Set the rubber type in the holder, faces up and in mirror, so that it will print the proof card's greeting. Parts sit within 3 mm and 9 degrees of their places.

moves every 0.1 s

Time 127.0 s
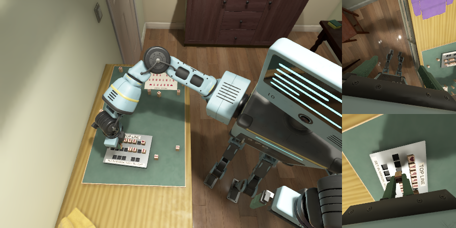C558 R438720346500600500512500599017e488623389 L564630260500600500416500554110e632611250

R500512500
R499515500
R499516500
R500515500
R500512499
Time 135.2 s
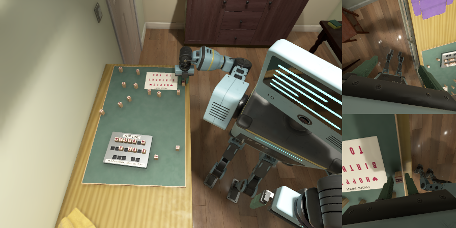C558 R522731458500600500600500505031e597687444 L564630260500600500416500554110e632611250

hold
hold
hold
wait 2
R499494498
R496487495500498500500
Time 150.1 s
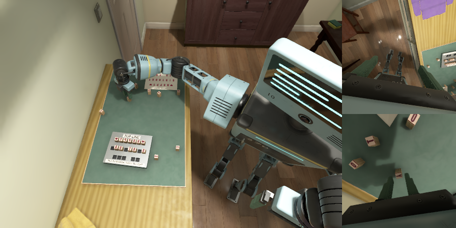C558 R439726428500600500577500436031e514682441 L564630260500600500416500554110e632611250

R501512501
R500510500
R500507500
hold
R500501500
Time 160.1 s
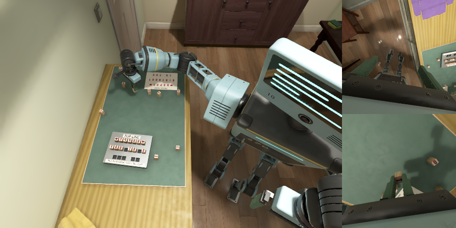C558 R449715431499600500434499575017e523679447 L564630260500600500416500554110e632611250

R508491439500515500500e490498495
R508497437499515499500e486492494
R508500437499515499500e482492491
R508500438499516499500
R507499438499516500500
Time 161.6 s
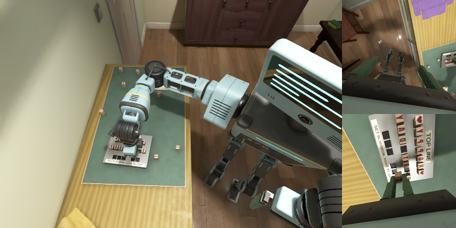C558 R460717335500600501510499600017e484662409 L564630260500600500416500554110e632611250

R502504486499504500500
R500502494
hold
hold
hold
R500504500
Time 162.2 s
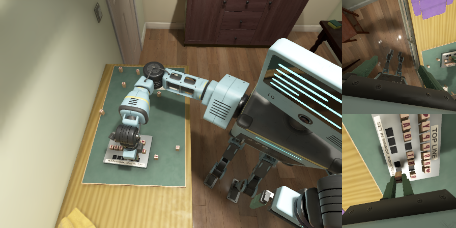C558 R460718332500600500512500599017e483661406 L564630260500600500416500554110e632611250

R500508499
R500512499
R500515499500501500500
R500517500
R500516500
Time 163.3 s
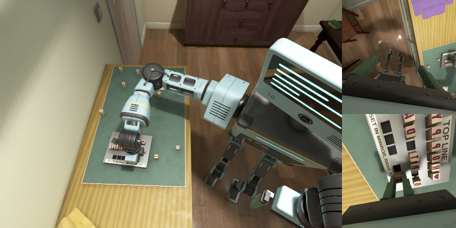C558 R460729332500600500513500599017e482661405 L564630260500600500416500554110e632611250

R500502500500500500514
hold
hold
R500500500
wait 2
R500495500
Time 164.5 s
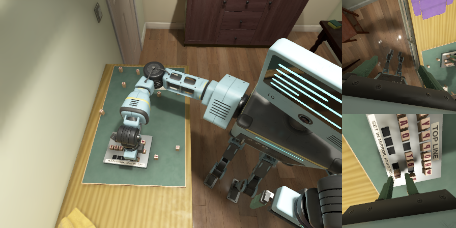C558 R460721335500600500515500599031e483662408 L564630260500600500416500554110e632611250

R502494539500514499500
R503498552500519499500
R504500560500522500500e533523547
R505501563500523500500e538521545
R504501565501523500500e541523540
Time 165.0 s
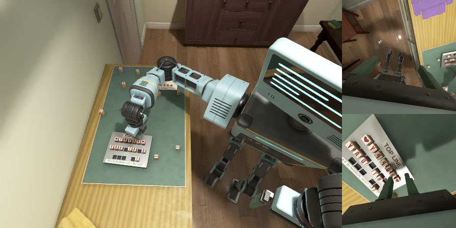C558 R462720363500600499549501587031e499672430 L564630260500600500416500554110e632611250

R504501564501523499500e542521535
R504501563500523499500
R504501564500523500500
R504500565501523500500
R504501564501523500500e541496522
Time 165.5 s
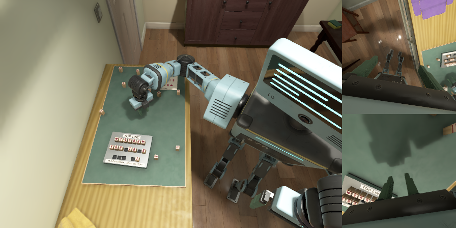C558 R465720399500600500582500557031e523683446 L564630260500600500416500554110e632611250

R503502564500523500500e538490519
R503502564500523500500
R504505560500522500500
R504507555501520499500
R502508543501515500500
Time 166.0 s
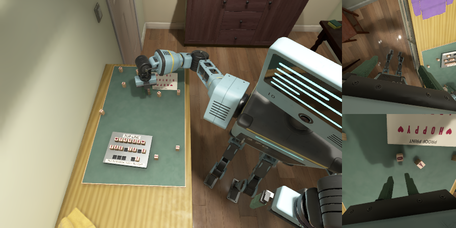C558 R468722432500600499598500518031e540681453 L564630260500600500416500554110e632611250

R501508529500511500500
R501505515500506500500
R500503506501502500500
R500501502
hold
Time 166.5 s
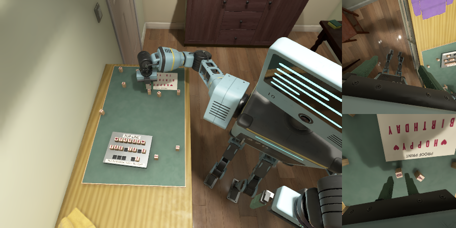C558 R469724441500600500600500508031e543682453 L564630260500600500416500554110e632611250

R500500500500500500500
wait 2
R500504500500499500500
R500508500500497500500
R500511501
R500512501
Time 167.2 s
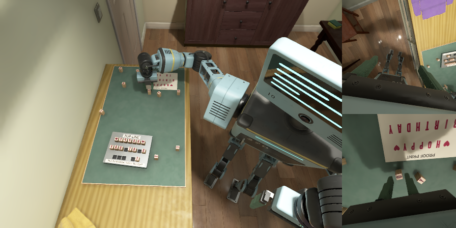C558 R469727441500600500599500510031e544683453 L564630260500600500416500554110e632611250

R500510500
R500506500
R500503500
hold
hold
R500500500500500500469
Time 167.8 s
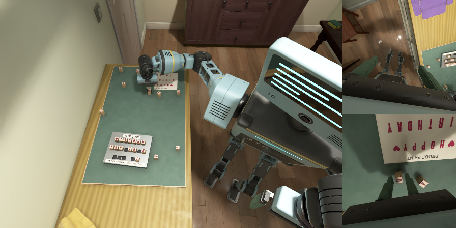C558 R469730441500600500599500510031e544684453 L564630260500600500416500554110e632611250

hold
hold
hold
hold
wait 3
R500494498500499500500
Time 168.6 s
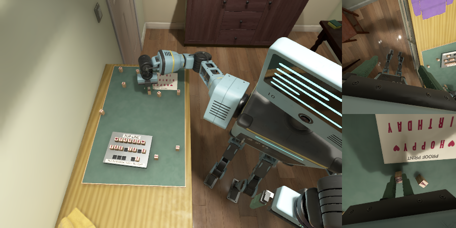C558 R469730441500600500599500510017e544684453 L564630260500600500416500554110e632611250

R499487494500498500500
R498479483500494500500
R497474471500489500500
R495473457500485500500
R494475446500481500500
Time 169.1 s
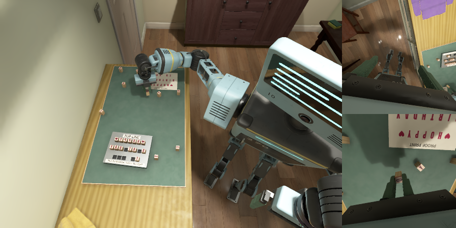C558 R467719429500600500597500526017e538680453 L564630260500600500416500554110e632611250

R493483440500478500500
R493491438500478500500
R493496437500478500500
R493499437500478500500
R492500437499478500500
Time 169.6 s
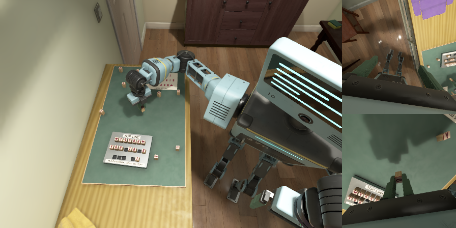C558 R463714398500600501580500560017e518676445 L564630260500600500416500554110e632611250

R492500438499478500500
R493499438500478500500
R493500438500478500500
R492501438499478500500
R492502438499478500500
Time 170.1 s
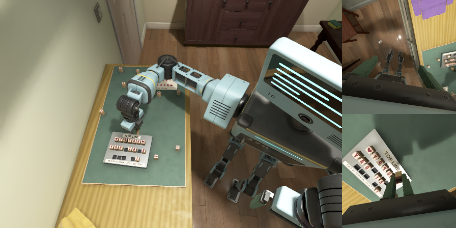C558 R458714364501600501548499588017e495668426 L564630260500600500416500554110e632611250

R494504440499479500500
R494507446499481501500
R495508459500486501500
R496508472500491501500
R498506485499495500500
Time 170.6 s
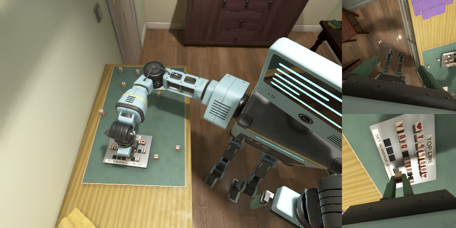C558 R455717335500600501516499599017e482660406 L564630260500600500416500554110e632611250

R499503494499497500500
hold
hold
hold
R500503500
R500507500
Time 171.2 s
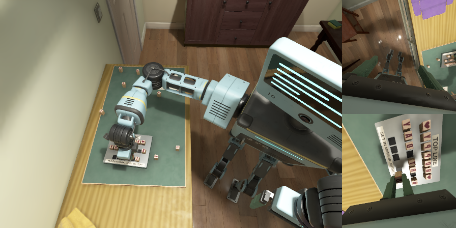C558 R454719333500600500512500599017e482660405 L564630260500600500416500554110e632611250

R499512500
R499516501
R500516500
R500514500
R500512500
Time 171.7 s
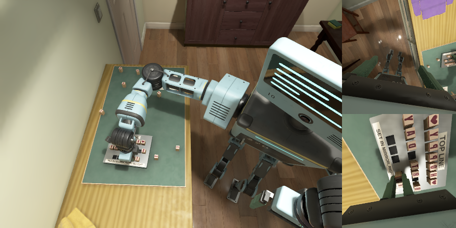C558 R454727333500600500512500599017e482661404 L564630260500600500416500554110e632611250

R500510500
hold
hold
hold
R500502500500500500514
hold
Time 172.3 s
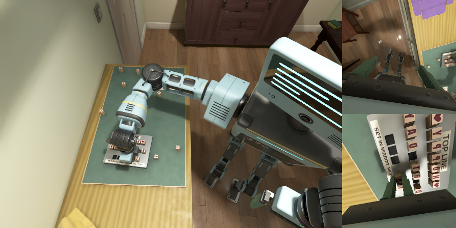C558 R454729333500600500512500599017e482661404 L564630260500600500416500554110e632611250

hold
hold
hold
hold
R500495500
R500489501
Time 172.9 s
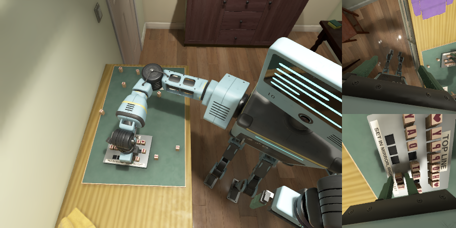C558 R454728333500600500512500599031e482661404 L564630260500600500416500554110e632611250

R501484502
R502482505500499500500
R504483516500496500500
R507488528500493500500
R511494542500489500500
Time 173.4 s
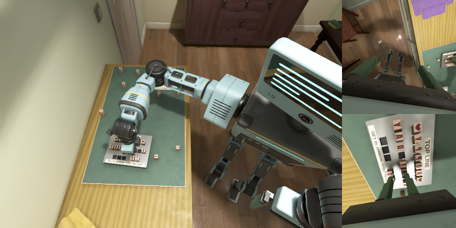C558 R457720342500600500504500600031e485663411 L564630260500600500416500554110e632611250

R514499552500486500500
R515501558501485500500
R516501559501485500500
R516501559500485500500
R516501560500485500500e546520536
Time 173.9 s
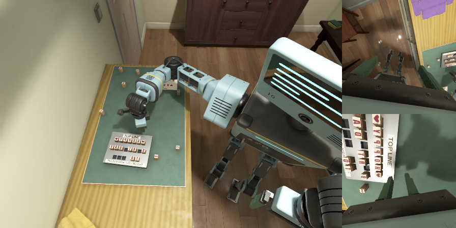C558 R466720374500600499476501597031e505677435 L564630260500600500416500554110e632611250

R516500560501485500500e548514533
R516500560501484500500e549509529
R516501559501484500500
R517501559501485500500
R516501559500485500500
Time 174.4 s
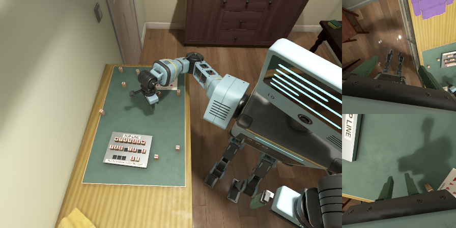C558 R475720407500600500449500586031e533683450 L564630260500600500416500554110e632611250

R516503559501484500500
R515505556501485500500
R513507551501487500500
R510508540500489500500
R507507528500492500500
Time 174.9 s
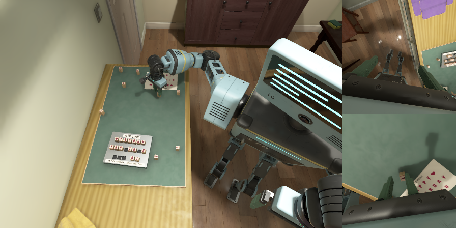C558 R483723433500600500430500571031e555683455 L564630260500600500416500554110e632611250

R504505515501496500500
R502503506
R500502501500499500500
hold
R500500499500500500500
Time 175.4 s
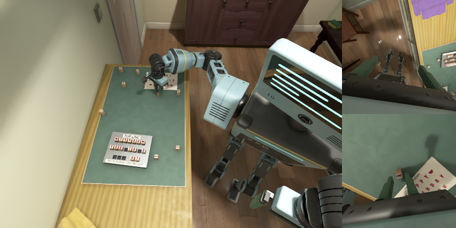C558 R484724436500600500428500569031e557683455 L564630260500600500416500554110e632611250

hold
R500500500
R500504500500499500500
R500508500500498500500
R500511500500498500500
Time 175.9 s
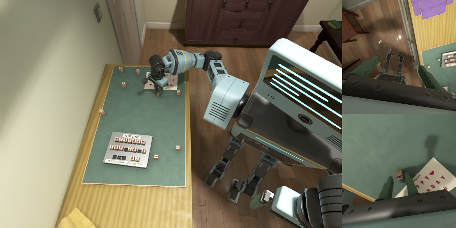C558 R484726436500600500426500568031e557683455 L564630260500600500416500554110e632611250

R500512500
R500510500
R500507501
hold
hold
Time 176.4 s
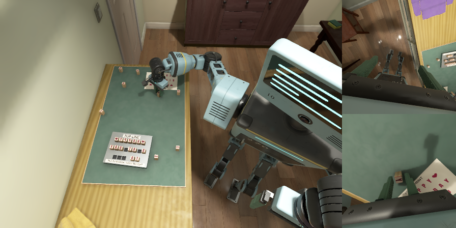C558 R484730436500600500426500567031e558685454 L564630260500600500416500554110e632611250

R500500499500500500469
hold
R500500500
hold
hold
hold
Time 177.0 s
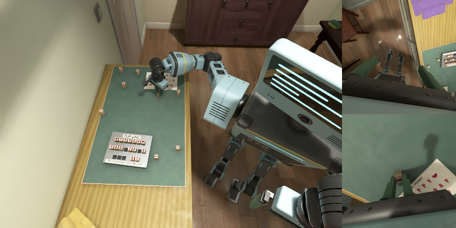C558 R484730436500600500426500567017e558685454 L564630260500600500416500554110e632611250

R500494498
R498487495500501500500
R494479485500504500500
R489474473500507500500
R484473459500511499500
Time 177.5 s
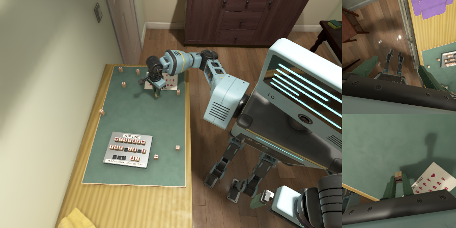C558 R480720427500600500432500573017e552682455 L564630260500600500416500554110e632611250

R480476448500514499500
R478483443500515500500
R477490442500516500500
R477496441499516500500
R477499441499516500500
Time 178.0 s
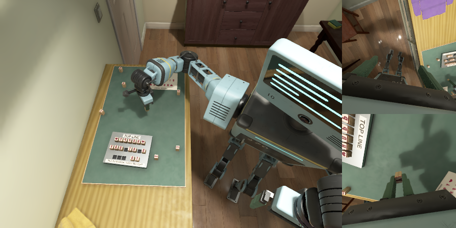C558 R467714396500600500456500590017e524678448 L564630260500600500416500554110e632611250

R477500441499516500500
R477499441500516500500
R477499441500516500500
R477500442499517500500
R477500442499517501500
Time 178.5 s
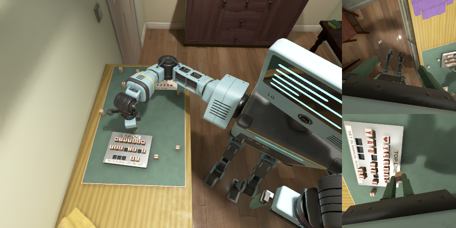C558 R454714363501600500486500599017e498671429 L564630260500600500416500554110e632611250

R478501442500516501500
R479505444500515500500
R480508449499514500500
R484508461499511500500
R489508473499507500500
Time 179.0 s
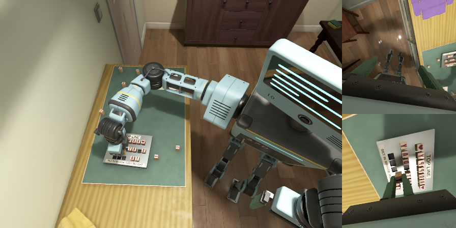C558 R444717337501600501510499599017e482660405 L564630260500600500416500554110e632611250

R494506486499504501500
R497503495
R499501499500500500500
hold
hold
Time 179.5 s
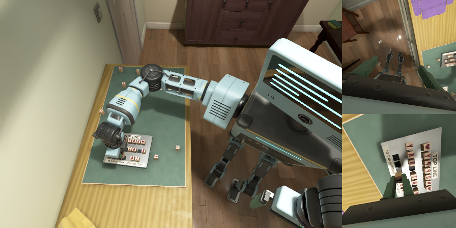C558 R442719334500600500512500599017e481659401 L564630260500600500416500554110e632611250

R500504501
R500508501
R500512501
R500515500
R500515499
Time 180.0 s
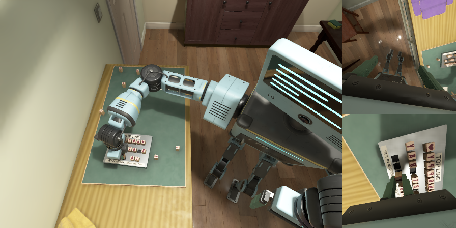C558 R443724335500600500512500599017e481660401 L564630260500600500416500554110e632611250

R500514500
R500512500
R500509500
R500505500
hold
hold
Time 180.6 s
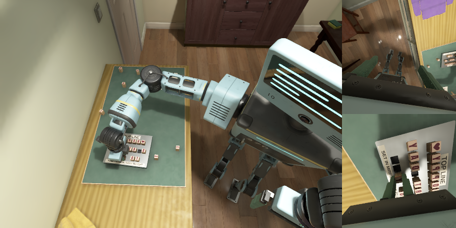C558 R443729335500600500512500599017e480660400 L564630260500600500416500554110e632611250

hold
R500501500500500500514
hold
hold
hold
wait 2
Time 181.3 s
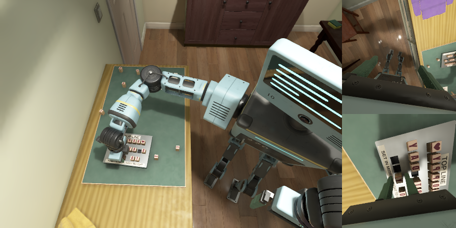C558 R443729335500600500512500599031e480660400 L564630260500600500416500554110e632611250

R500495500
R500490501
R500484502
R499481506
R497484516500501500500
